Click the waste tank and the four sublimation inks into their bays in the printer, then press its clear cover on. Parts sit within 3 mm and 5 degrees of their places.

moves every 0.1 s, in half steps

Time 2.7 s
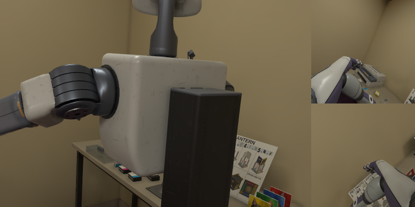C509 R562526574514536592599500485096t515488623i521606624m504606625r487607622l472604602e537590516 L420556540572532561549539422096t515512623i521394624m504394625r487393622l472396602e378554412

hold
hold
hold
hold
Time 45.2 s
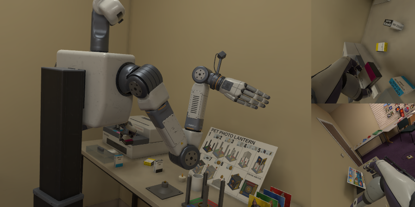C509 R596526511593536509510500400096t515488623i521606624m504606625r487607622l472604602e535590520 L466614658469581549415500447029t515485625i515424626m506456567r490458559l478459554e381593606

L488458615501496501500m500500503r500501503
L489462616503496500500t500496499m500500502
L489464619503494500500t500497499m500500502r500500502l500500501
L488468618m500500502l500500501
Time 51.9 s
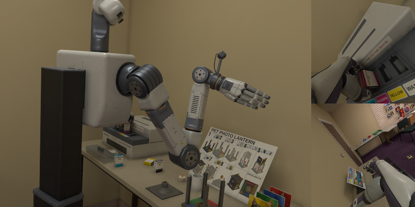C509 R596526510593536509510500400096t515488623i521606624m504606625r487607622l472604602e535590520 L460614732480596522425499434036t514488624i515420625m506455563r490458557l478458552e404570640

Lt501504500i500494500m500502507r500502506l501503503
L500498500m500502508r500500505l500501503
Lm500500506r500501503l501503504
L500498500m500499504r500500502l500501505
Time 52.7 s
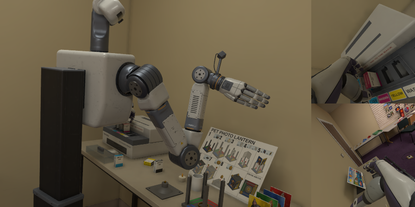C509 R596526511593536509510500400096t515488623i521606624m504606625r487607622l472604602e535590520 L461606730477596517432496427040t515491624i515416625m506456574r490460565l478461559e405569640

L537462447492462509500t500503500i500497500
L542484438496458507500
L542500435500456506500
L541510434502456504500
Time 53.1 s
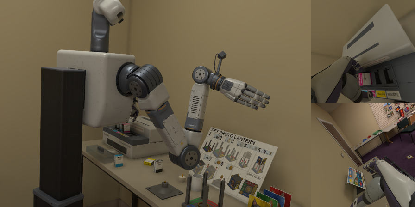C509 R597526510593536509510500400096t515488623i521606624m504606625r487607622l472604602e535590520 L469603717470595507455492411044t515493624i515413625m506457574r490459566l478461559e412572638

L536514435506458503500
L536516438508458500500
L535520440510458498500
L534522438510458495500
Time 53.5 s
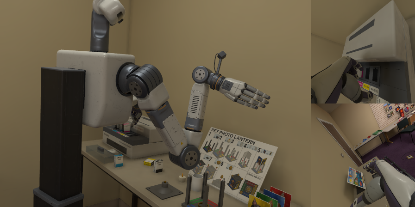C509 R596526510593536509510500400096t515488623i521606624m504606625r487607622l472604602e535590520 L475606705469595503482498402044t515494624i515413625m506457574r490459566l478461559e419577632

L532522440513460493500
L531524441515460490500
L530524443515462490500e524524465
L528524441517462488500
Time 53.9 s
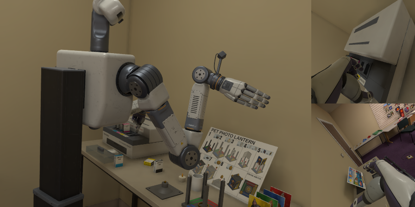C509 R596526510593536509510500400096t515488623i521606624m504606625r487607622l472604602e535590520 L481611694474597505508507401044t515494624i515413625m506457574r490459566l478461559e425582625

L527524443517464485500
L527526443516464483500
L525528444518466481500
L525528447519466480500
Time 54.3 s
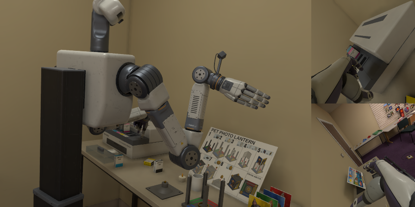C509 R596526510593536509510500400096t515488623i521606624m504606625r487607622l472604602e535590520 L487616683484598512532517407044t515494624i515413625m506457574r490459566l478461559e429587617

L523528447518468478500
L523528447516468477500
L521528448516470477500
L520530450516470474500
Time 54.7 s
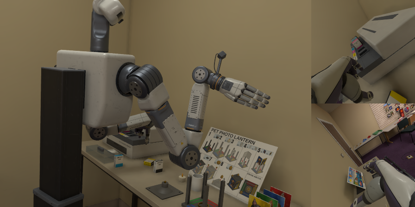C509 R596526510593536509510500400096t515488623i521606624m504606625r487607622l472604602e535590520 L491621674496598521554520418044t515494624i515413625m506457574r490459566l478461559e432592607

L518532451518470473500
L517532453518470473500e505514463
L519532454518470473500e498510476
L516532457516472471500e495508485
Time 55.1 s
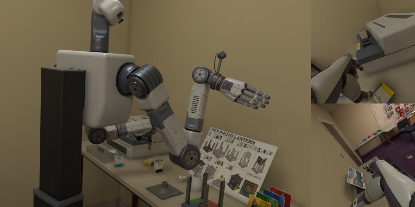C509 R596526510593536509510500400096t515488623i521606624m504606625r487607622l472604602e535590520 L495627665509594533572517433044t515494624i515413625m506457574r490459566l478461559e433595600

L514534459515472470500e494506489
L512536461513474471500e491504495
L510538466515474473500e496504493
L509538476513476474500e498504493
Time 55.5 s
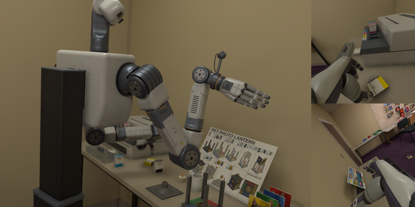C509 R596526510593536509510500400096t515488623i521606624m504606625r487607622l472604602e535590520 L498634658519588544585508448044t515494624i515413625m506457574r490459566l478461559e432596598

L507536484512478476500e500502497
L504530493509482481500e499498501
L501524496507488487500e500498503
L501514499504494493500
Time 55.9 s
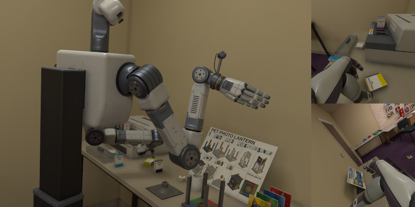C509 R596526510593536509510500400096t515488623i521606624m504606625r487607622l472604602e535590520 L499639657524582552590501457044t515494624i515413625m506457574r490459566l478461559e432596597

hold
hold
L502516507
L506532514e512492511
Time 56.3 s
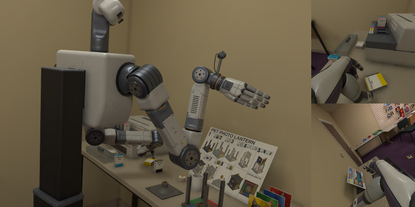C509 R596526510593536509510500400096t515488623i521606624m504606625r487607622l472604602e535590520 L499641658524582552591500458044t515494624i515413625m506457574r490459566l478461559e432596597

L508542518e516488515
L508540518e516486521
L506536514e515486519
L505530513t500495500i500505500e513488518
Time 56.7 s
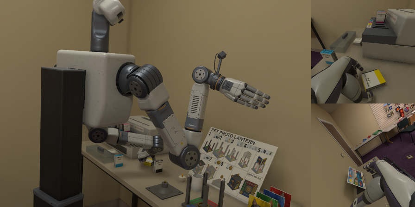C509 R597526511593536509510500400096t515488623i521606624m504606625r487607622l472604602e535590520 L501649661524582552591500458044t515494624i515413625m506457574r490459566l478461559e435593601

L505526510e513490512
L503522508t500495500e512492511
Lt500496500i500505500
L500504503t500497500i500505500
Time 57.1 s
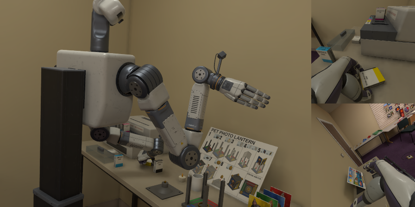C509 R597526511593536509510500400096t515488623i521606624m504606625r487607622l472604602e535590520 L501652662524582552591500458035t515488624i515419625m506457574r490459566l478461559e438591603

Lt500497500i500505500
L500500500t500497500i500505500
Lt500496500i500505500
Lt500501500i500501500
Lt500495499i501505499m500500499
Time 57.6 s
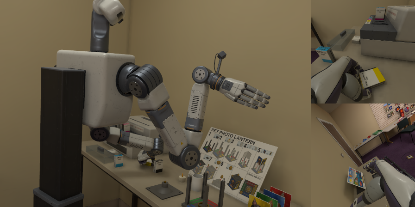C509 R596526510593536509510500400096t515488623i521606624m504606625r487607622l472604602e535590520 L501652662524582552591500458031t515486624i515423626m506457574r490459566l478461559e438591603

Lt500489499i501511498m500500497r500500497l501499498
Lt501483498i502516497l501499497
Li501514498m500500497
Lt501483497i501515497m500500497r500500497l501499498
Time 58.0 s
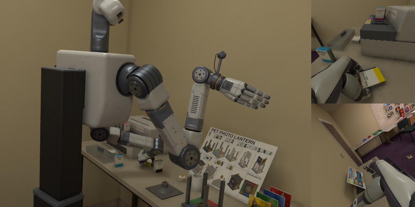C509 R596526510593536509510500400096t515488623i521606624m504606625r487607622l472604602e535590520 L501652662524582552591500458028t515484624i515426625m506456571r490459563l479460556e438591603

L500496500m500500497l501500498
L500480500i502515497m500500497r500500497l500500498
L500462500m500500497r499500497l500500498
L500446500
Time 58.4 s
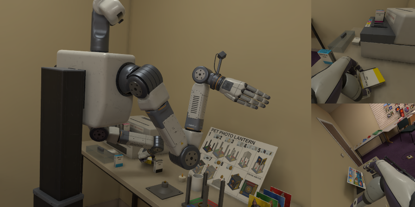C509 R597526510593536509510500400096t515488623i521606624m504606625r487607622l472604602e535590520 L501648662524582552591500458028t515483624i515426625m506456567r490459559l479460554e436592603

L499442501m500500497r500499497l500499498
L500458500
L500482500
Lm500499498r499499499l500499499
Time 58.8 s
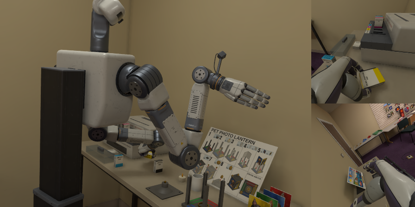C509 R596526510593536509510500400096t515488623i521606624m504606625r487607622l472604602e535590520 L501641662524582552591500458028t515483624i515426625m506456564r490458557l479459552e434592604

hold
hold
L499482501499512507500
L497464503499524513500
L496450504499534518500e461498532
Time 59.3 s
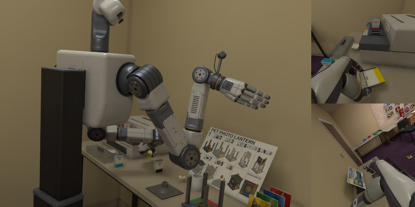C509 R597526510593536509510500400096t515488623i521606624m504606625r487607622l472604602e535590520 L501638662524583550587503451028t514483624i515426625m506455563r490458557l478458552e432592606

L495452506499536518500
L492450509501536520500
L489454509501536520500
L486452512502536521500t503484497r500499499l500500499
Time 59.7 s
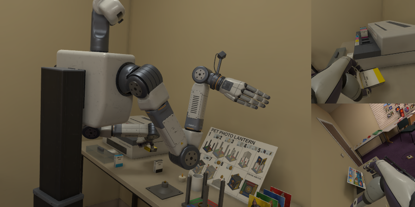C509 R596526511593536509510500400096t515488623i521606624m504606625r487607622l472604602e535590520 L499629663525586544572514432028t514483624i515426625m506455563r490458557l478458552e424591612

L485454516505536521500
L482456519505534521500
L479460522505534521500e455478545
L479462525505534524500
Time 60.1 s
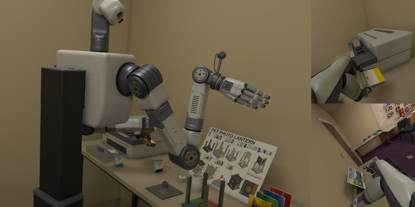C509 R596526510593536509510500400096t515488623i521606624m504606625r487607622l472604602e535590520 L496621667522589541552525418028t516484624i515426625m506455563r490457556l478458551e416588620

L477464528506534525500
L475466529506532525500
L475466532508530524500
L475470532506530525500
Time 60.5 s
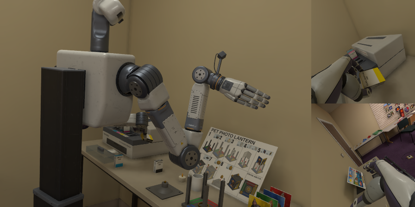C509 R596526510593536509510500400096t515488623i521606624m504606625r487607622l472604602e535590520 L491614672516590541528536411028t516484624i515426625m506455563r490457556l478458551e407583628

L474472533508530527500
L474474536508530529500
L473478538508528529500e461460535
L474480539508526529500
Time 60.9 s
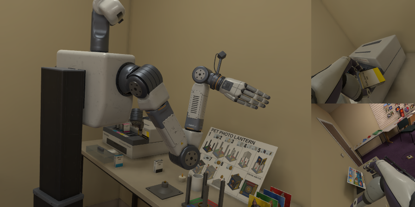C509 R596526510593536509510500400096t515488623i521606624m504606625r487607622l472604602e535590520 L486609679507590543503543410028t516484624i515426625m506455563r490457556l478458551e400577634

L474480539508524529500
L476482540508524532500t500484497
L476484540507524534500
L476486543507522534500
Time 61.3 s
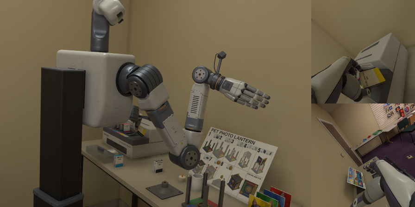C509 R596526510593536509510500400096t515488623i521606624m504606625r487607622l472604602e535590520 L481606687495588548479546414028t515484624i515426625m506455563r490457556l478458551e394570639

L476486543507520534500
L477488542505520535500
L477490542505520538500
L479492543504518537500e492466520
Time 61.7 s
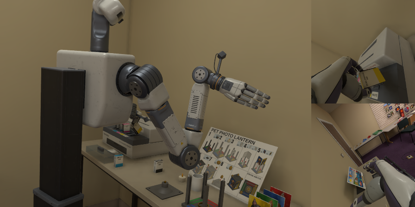C509 R596526510593536509510500400096t515488623i521606624m504606625r487607622l472604602e535590520 L476603695481583553457541420028t515484624i515426625m506455563r490457556l478458551e391564643

L480494544504518537500e496468518
L483496544504516537500e500470517
L483498544502516538500
L483500544501514537500
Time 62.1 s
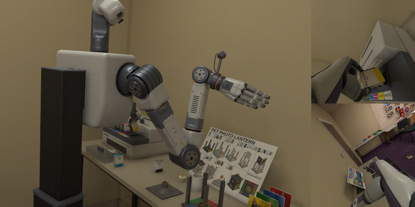C509 R596526511593536509510500400096t515488623i521606624m504606625r487607622l472604602e535590520 L472602704467575557439530426028t515484624i515426625m506455563r490457556l478458551e391558646

L484500546500514538500
L486504544498514537500
L490506546498514537500
L491510541497514535500
